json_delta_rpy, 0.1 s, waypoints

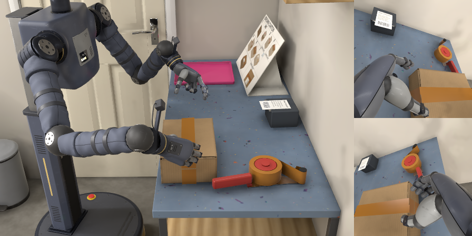R 599 -342 184, -18 82 -54, 96 4 -27, 58, tips 15 10 125, 21 83 126, 4 83 126, -13 83 122, -28 85 109. L 532 20 181, 18 -82 -55, -89 -38 27, 96, tips 15 10 124, 24 -103 125, 6 -105 125, -10 -40 67, -21 -38 62. Base. Camera 903 -1397 889, -25 84 -49, 96 27 -4

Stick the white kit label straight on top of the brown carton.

{"right": {"position": {"x": -1.0, "y": 12.9, "z": 5.6}, "rotation": {"roll": -4.0, "pitch": -7.5, "yaw": 11.8}, "grip": 0.38, "thumb": {"thumb_x": -0.1, "thumb_y": 10.7, "thumb_z": 0.0}, "index": {"index_x": 0.0, "index_y": -11.0, "index_z": 0.0}, "middle": {"middle_x": 0.0, "middle_y": -12.0, "middle_z": 0.0}, "ring": {"ring_x": 0.0, "ring_y": -12.0, "ring_z": 0.0}, "little": {"little_x": 0.0, "little_y": -12.0, "little_z": 0.0}}, "left": {"position": {"x": 27.2, "y": 20.3, "z": -11.7}, "rotation": {"roll": 8.8, "pitch": -6.0, "yaw": 1.5}, "grip": 0.76, "thumb": {"thumb_x": 0.0, "thumb_y": -15.0, "thumb_z": 1.0}, "index": {"index_x": 0.0, "index_y": 12.0, "index_z": 0.0}, "middle": {"middle_x": 0.0, "middle_y": 12.0, "middle_z": 0.0}, "ring": {"ring_x": 0.1, "ring_y": 0.0, "ring_z": 0.3}, "little": {"little_x": 0.6, "little_y": -0.2, "little_z": -2.8}}}
